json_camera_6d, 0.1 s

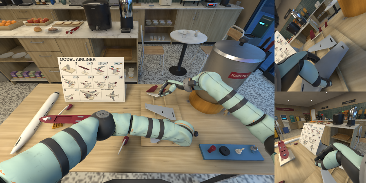R 117 14 568, -67 69 26, -42 -64 64, 0, tips 12 36 104, 19 42 105, 3 41 105. L 150 208 621, 1 71 71, 28 68 -68, 57, tips 13 -5 104, 18 -75 105, 3 -74 105. Base. Head 0 42. Camera 631, 0 -70 -71
{"right": {"position": [0.117, 0.014, 0.568], "rotation": [-0.610, -0.323, -0.723, -0.418, -0.644, 0.641], "gripper": 0.000, "thumb": [0.012, 0.036, 0.104], "index": [0.019, 0.042, 0.105], "middle": [0.003, 0.041, 0.105]}, "left": {"position": [0.150, 0.208, 0.621], "rotation": [0.960, -0.205, 0.192, 0.281, 0.679, -0.678], "gripper": 0.057, "thumb": [0.013, -0.005, 0.104], "index": [0.018, -0.075, 0.105], "middle": [0.003, -0.074, 0.105]}, "base": [0.000, 0.000, 0.000], "head": [0.000, 0.733]}

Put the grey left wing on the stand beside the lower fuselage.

{"right": {"position": [0.118, 0.014, 0.568], "rotation": [-0.611, -0.323, -0.723, -0.418, -0.644, 0.641], "gripper": 0.000, "thumb": [0.013, 0.038, 0.103], "index": [0.018, 0.040, 0.105], "middle": [0.003, 0.040, 0.105]}, "left": {"position": [0.150, 0.194, 0.607], "rotation": [0.960, -0.203, 0.193, 0.281, 0.680, -0.678], "gripper": 0.042, "thumb": [0.014, -0.020, 0.104], "index": [0.017, -0.065, 0.105], "middle": [0.004, -0.070, 0.105]}, "base": [0.000, 0.000, 0.000], "head": [0.000, 0.732]}
